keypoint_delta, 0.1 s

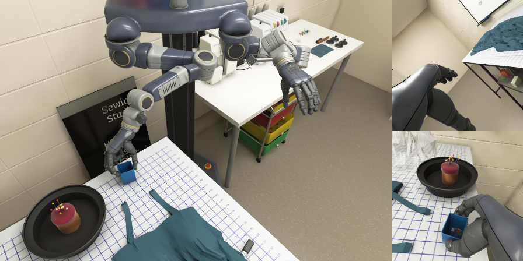R -227 722 532, 22 87 -45, -90 0 -44, 42, tips 15 16 124, 23 73 125, 6 74 125, -10 40 59, -21 40 53. L 324 543 649, 23 87 -45, -21 49 85, 96, tips 15 12 123, 21 -106 124, 4 -106 125, -13 -107 122, -28 -104 102. Camera 777, 1 71 71, 100 -1 0

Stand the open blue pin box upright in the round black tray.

R499480497481501488505501506t501514498i499493499m500493498r500501498l500500499 L500500500
